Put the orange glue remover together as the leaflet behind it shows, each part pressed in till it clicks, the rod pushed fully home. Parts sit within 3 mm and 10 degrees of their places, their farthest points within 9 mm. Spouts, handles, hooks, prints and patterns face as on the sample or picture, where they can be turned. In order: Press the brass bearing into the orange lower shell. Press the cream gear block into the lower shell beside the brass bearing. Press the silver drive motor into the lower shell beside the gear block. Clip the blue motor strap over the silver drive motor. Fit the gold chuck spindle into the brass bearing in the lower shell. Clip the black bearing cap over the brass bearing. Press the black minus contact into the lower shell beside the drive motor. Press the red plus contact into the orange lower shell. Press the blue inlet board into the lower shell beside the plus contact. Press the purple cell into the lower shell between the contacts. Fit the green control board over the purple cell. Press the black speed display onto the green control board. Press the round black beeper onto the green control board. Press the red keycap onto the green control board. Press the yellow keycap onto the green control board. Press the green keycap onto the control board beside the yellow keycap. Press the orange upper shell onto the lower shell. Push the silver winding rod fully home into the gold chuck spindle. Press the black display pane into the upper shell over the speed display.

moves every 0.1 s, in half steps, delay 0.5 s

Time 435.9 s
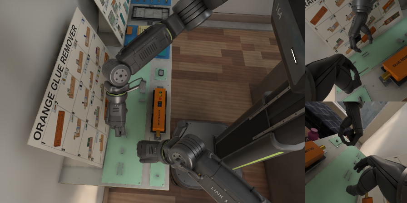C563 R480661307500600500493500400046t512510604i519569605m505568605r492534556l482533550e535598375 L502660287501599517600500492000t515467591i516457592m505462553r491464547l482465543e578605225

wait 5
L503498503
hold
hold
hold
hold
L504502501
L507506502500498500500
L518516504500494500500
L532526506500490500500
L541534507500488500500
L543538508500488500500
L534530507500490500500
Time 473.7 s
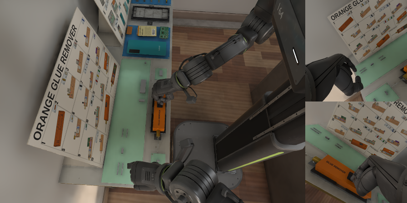C563 R512660328498599488401500514000t518537568i516533601m505537562r491534556l481532551e595616379 L500639269501598521600500493006t515474590i515447591m505463562r491467555l482467550e578590207

R490452618494494500500e500472608
R488454636492494501500i500501501e501462625
R487458644492494501500e505450630
R488458646494494502500e505438630
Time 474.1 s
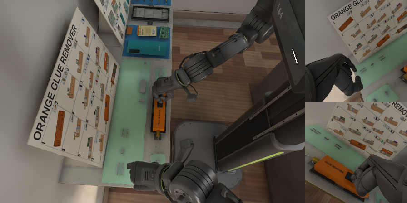C563 R513657330498599488401500514000t518537568i515537603m505537562r491534556l481532551e596615380 L499639269501598521600500493006t515474590i515447591m505463562r491467555l482467550e578590207

R487458644494494502500
R487460640494494502500
R489464625
R489470603496496501500
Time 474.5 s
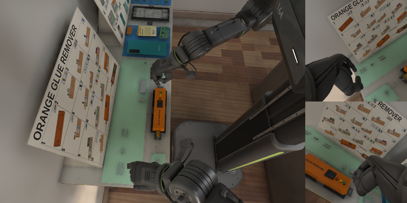C563 R511649348499599485401500511000t518537568i515540604m505537562r491534556l481532551e596610399 L499639269501598521600500493006t515474590i515447591m505463562r491467555l482467550e578590207

R493478570
R497486541
R500492519498500501500
hold
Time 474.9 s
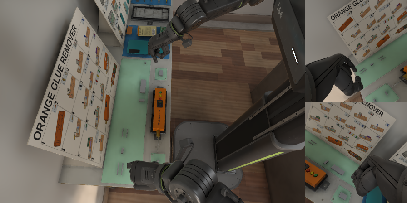C563 R509644367498598482400500508000t518537568i515540605m505537562r491534556l481532551e597602414 L499639269501598521600500493006t515474590i515447591m505463562r491467555l482467550e578590207

hold
hold
hold
R502500499t500500502i499503501m500500501
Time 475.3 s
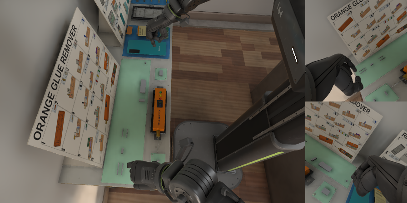C563 R507640381498598480400500507000t518537568i515540605m505537562r491534556l481532551e598593425 L499639269501598521600500493006t515474590i515447591m505463562r491467555l482467550e578590207

Rt499499515i499515504m500501510r500499504
Rt497484532i500530504m499509527r500501521l501498512
Rt496464534i501539500m498533539r498523542l499509532
Rt496456520i503535497m499550531r498546541l496537539
Rt498469506i504523496m500538515r497553524l495555522
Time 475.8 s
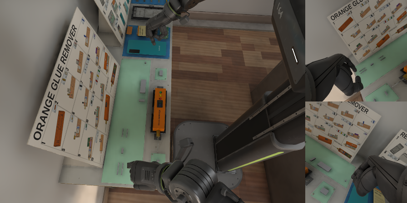C563 R507639382498598479400500507000t518537568i515540605m505537562r491534556l481532551e598592426 L499639269501598521600500493006t515474590i515447591m505463562r491467555l482467550e578590207

Rt499483498i503510497m500522501r500532505l497543505
Rm500510500r501517498l499523494
Rm500506500l500508496
Rl500504498
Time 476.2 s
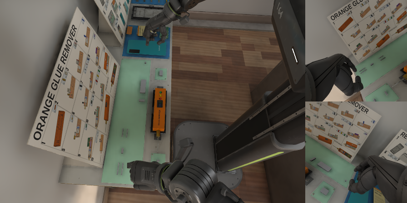C563 R507639382498598479400500507053t514507605i515579607m503565603r489553597l480541583e598592425 L499639269501598521600500493006t515474590i515447591m505463562r491467555l482467550e578590207

Rt500499500
hold
Lt499506500i499495500
Lt499512500i499489500
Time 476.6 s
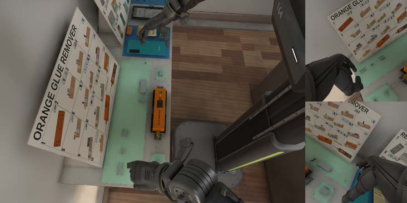C563 R507639382498598479400500507081t513491603i518586605m503588605r490587602l477585588e598592425 L499639269501598521600500493006t515474590i515447591m505463562r491467555l482467550e578590207

Lt497514501i498486500
hold
hold
Lt500502500
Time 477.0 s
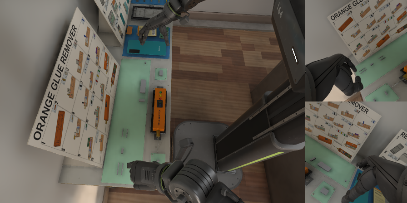C563 R507639382498598479400500507081t512489603i518586605m503589605r490590602l477588586e598592425 L499639269501598521600500493007t515474590i515447591m505463562r491467555l482467550e578590207

hold
hold
Lt501500499
hold
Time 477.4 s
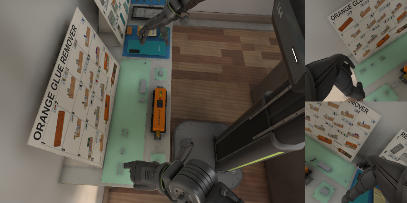C563 R507639382498598479400500507081t512489603i518586605m503589605r490590602l476588586e598592425 L499639269501598521600500493028t512488591i513432591m505463562r491467555l482467550e578590207

hold
hold
hold
hold
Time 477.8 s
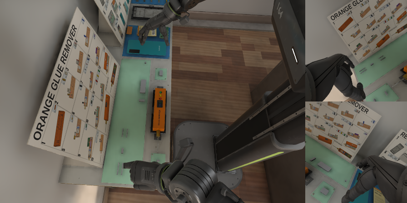C563 R507639382498598479400500507081t512489603i518586605m503589605r490590602l476588586e598592425 L499639269501598521600500493029t513489591i513432591m505463562r491467555l482467550e578590207

hold
hold
hold
hold
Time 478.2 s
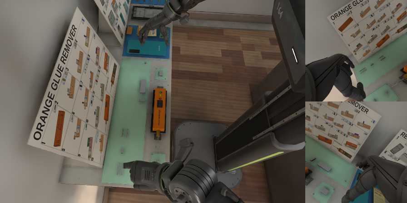C563 R507640382498598479400500507081t512489603i518586605m503589605r490590602l476588586e598592425 L499639269501598521600500493029t513489590i513432591m505463562r491467555l482467550e578590207

done
